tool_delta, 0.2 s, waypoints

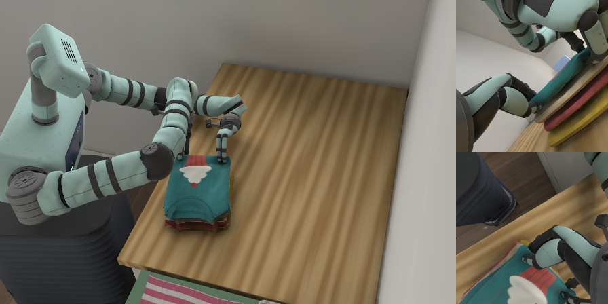R -219 1132 1073, -9 60 -79, 7 80 60, 4, tips 15 31 104, 17 48 105, 5 47 105. L -98 1132 1060, -9 58 -81, 7 81 58, 2, tips 14 -32 104, 18 -46 105, 4 -47 106. Base. Camera 1211, -5 72 69, 100 7 0

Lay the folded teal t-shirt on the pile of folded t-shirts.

R500503497500500500506t498493499i501508500m499510500 L500502496500500500506t499507500i500491500m499491499
